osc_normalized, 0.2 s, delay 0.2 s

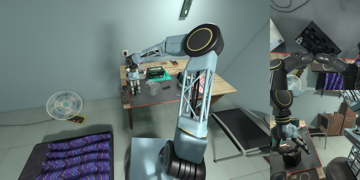R 668 242 847, -3 -1 -100, -96 -28 3, 1, tips 0 -14 158, 30 106 171, 0 10 160, -30 106 171. Base. Head 2 48. Camera 19 206 1497, 67 2 -74, 3 -100 0

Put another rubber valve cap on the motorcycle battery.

[0.001, 0.001, 0.019, -0.261, -0.075, 0.002, 1.00, 0.000, 0.000, 0.000, 0.000, 0.000, 0.000, 0.000, 0.000, 0.000, 0.000, 0.000, 0.000, 0.000, 0.000, 0.000, 0.000, 0.000]
